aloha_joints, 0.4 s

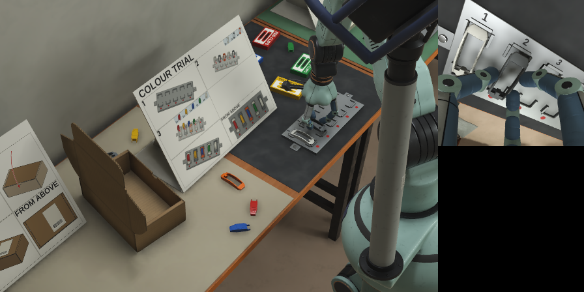R joints 30 31 126 12 17 49, 317 -195 838, 0 0 -100, 0 -100 0, 25, tips 0 -25 146, 15 11 144, -14 11 144. Torso joints 289. Base. Camera -333 1053 2131, 44 -55 -71, -78 -63 0
[0.518, 0.545, 2.203, 0.207, 0.295, 0.854, 0.17, 0.000, -0.025, 0.146, 0.015, 0.011, 0.144, -0.014, 0.011, 0.144, 0.289, 0.000, 0.000, 0.000]

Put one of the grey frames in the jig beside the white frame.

[0.514, 0.572, 2.202, 0.224, 0.269, 0.840, 0.07, 0.000, -0.018, 0.145, 0.014, 0.007, 0.144, -0.014, 0.007, 0.144, 0.289, 0.000, 0.000, 0.000]
